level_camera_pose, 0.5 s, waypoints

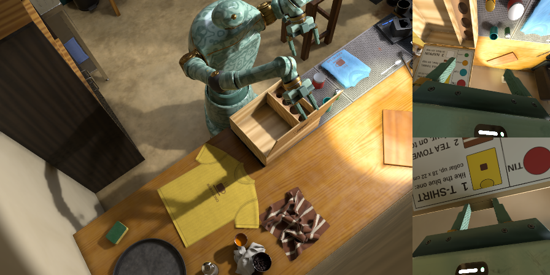R 229 1222 682, 46 64 -62, 81 -1 59, 50. L 263 1273 1046, 25 82 -52, 90 0 44, 110. Base. Camera 1650, -13 89 44, 99 15 0
R557805420546564438581499559050 L566818511525582448590500544110 B500500500

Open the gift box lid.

R559807418547563438581498559044
